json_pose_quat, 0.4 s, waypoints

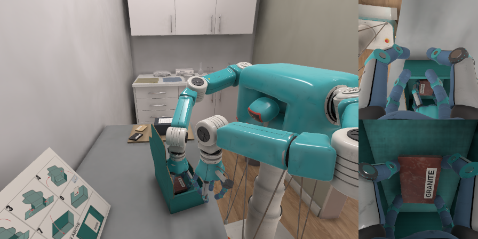R 497 32 831, 0 0 -100, -76 64 0, 69, tips 0 -39 123, 46 0 123, 0 43 123, -42 0 123. L 448 215 937, 0 1 -100, 63 77 0, 36, tips 0 25 123, 24 0 123, 0 -25 123, -25 0 123. Base. Camera 647 620 1374, -24 -89 -40, -96 27 -1
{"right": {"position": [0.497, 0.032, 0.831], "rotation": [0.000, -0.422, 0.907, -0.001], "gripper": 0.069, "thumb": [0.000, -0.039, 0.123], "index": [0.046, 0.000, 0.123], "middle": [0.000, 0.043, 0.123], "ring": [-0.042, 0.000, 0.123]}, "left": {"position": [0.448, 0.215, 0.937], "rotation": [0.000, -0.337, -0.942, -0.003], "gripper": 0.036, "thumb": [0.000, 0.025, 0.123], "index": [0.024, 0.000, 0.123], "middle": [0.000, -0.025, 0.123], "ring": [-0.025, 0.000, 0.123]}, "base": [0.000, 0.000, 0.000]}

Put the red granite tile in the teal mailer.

{"right": {"position": [0.497, 0.032, 0.814], "rotation": [0.002, -0.421, 0.907, -0.001], "gripper": 0.055, "thumb": [0.000, -0.024, 0.119], "index": [0.021, 0.004, 0.118], "middle": [0.000, 0.019, 0.117], "ring": [-0.019, 0.004, 0.117]}, "left": {"position": [0.447, 0.215, 0.937], "index": [0.025, 0.000, 0.123]}}
